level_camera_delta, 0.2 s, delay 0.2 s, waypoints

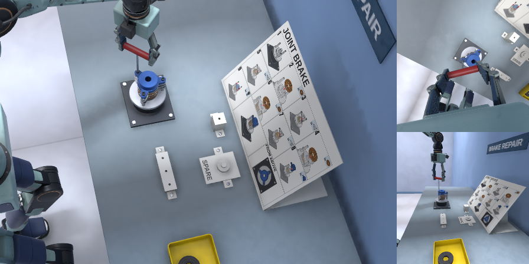R -34 1345 871, 2 100 1, 88 -1 -48, 78. Base. Camera 2384, 8 90 43, 100 -9 0

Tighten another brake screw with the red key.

R500494500500476500490 B500500500
